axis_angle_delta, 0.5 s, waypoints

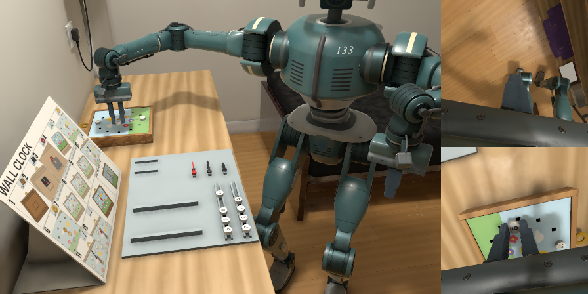R 334 -598 85, 0 1 -100, 60 -80 0, 18. L 421 260 148, -1 0 -100, -8 -100 0, 0. Base. Camera 1197 288 690, -74 -43 -52, -48 87 -3

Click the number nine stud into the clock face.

right position: -0.1 -0.7 -1.4; rotation: -0.38 0.01 -0.93 0.5; gripper: 0.0
left position: 0.0 0.0 0.0
base: 0.0 0.0 0.0
